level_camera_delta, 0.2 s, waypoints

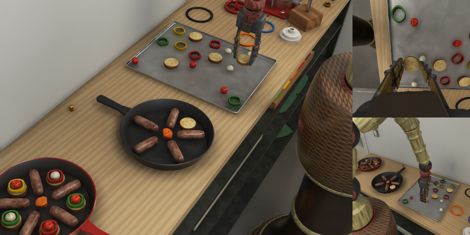R 330 1130 1552, 1 100 0, -90 1 44, 50. Base. Camera 1226, 5 68 73, 100 -7 0

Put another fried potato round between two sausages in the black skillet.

R476497452500502500497 B500500500
